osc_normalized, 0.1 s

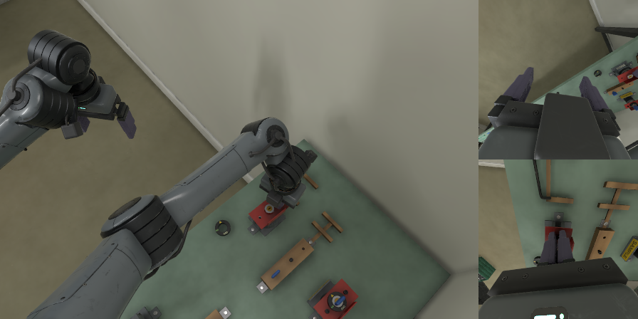R 472 -462 83, 0 0 -100, -44 -90 0, 8. L 504 -74 293, 0 0 -100, 0 -100 0, 94. Base. Camera 175 -411 910, 43 7 -90, 16 -99 0

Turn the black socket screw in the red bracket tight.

[0.000, -0.002, -0.002, 0.000, 0.001, -0.009, 0.52, 0.000, 0.000, 0.000, 0.000, 0.000, 0.000, -1.00, 0.000, 0.000, 0.000]
